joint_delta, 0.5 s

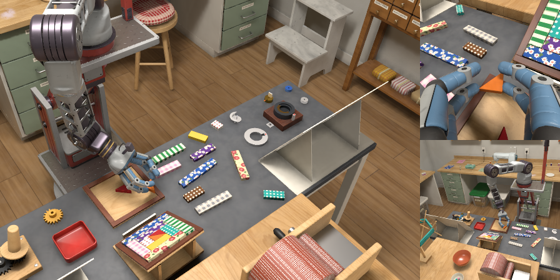R joints 33 72 124 -59 -64 74, 595 -79 77, 70 46 -55, 55 -83 0, 24, tips 18 -20 146, 18 20 145, -18 26 147, -18 -25 147. Torso joints 614. Base. Camera 1393 -540 1200, -53 46 -72, 62 78 5

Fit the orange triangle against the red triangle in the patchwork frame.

R578495388142579614501t500500500i500500500m500494498r500506499 B500500500
